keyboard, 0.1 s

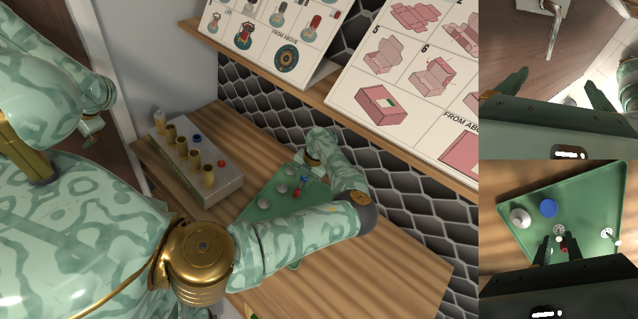R 284 716 516, 0 100 -1, 76 0 -65, 28. L -420 489 502, -63 74 24, 60 65 -47, 110. Base. Camera 772, 6 76 64, 100 -8 0

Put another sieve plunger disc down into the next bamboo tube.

R> w1 x28
